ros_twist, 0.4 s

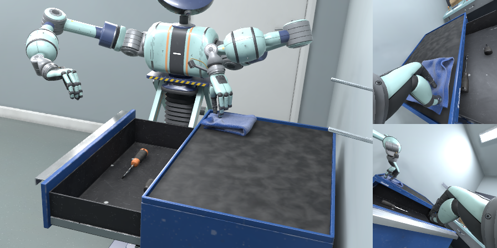R 574 -217 227, 30 64 -71, 31 64 70, 0, tips 15 41 124, 22 51 126, 4 50 125, -12 51 122. L 427 258 187, 1 2 -100, -77 -64 -2, 12, tips 15 -28 124, 15 -66 125, 7 -43 74, -10 -40 66. Camera 1979 574 779, -89 -25 -38, -29 96 6

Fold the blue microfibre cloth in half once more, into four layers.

right_twist: {linear: {x: 0.000, y: 0.000, z: 0.000}, angular: {x: 0.00, y: 0.00, z: 0.00}}
right_gripper: {position: 0.000}
right_thumb: {thumb_x: 0.000, thumb_y: 0.000, thumb_z: 0.000}
right_index: {index_x: 0.000, index_y: 0.000, index_z: 0.000}
right_middle: {middle_x: 0.000, middle_y: 0.000, middle_z: 0.000}
right_ring: {ring_x: 0.000, ring_y: 0.000, ring_z: 0.000}
left_twist: {linear: {x: 0.013, y: 0.011, z: 0.000}, angular: {x: 0.00, y: 0.00, z: 0.00}}
left_gripper: {position: 0.000}
left_thumb: {thumb_x: 0.005, thumb_y: -0.032, thumb_z: -0.009}
left_index: {index_x: 0.005, index_y: 0.028, index_z: -0.009}
left_middle: {middle_x: 0.000, middle_y: 0.001, middle_z: -0.011}
left_ring: {ring_x: 0.000, ring_y: 0.000, ring_z: -0.011}
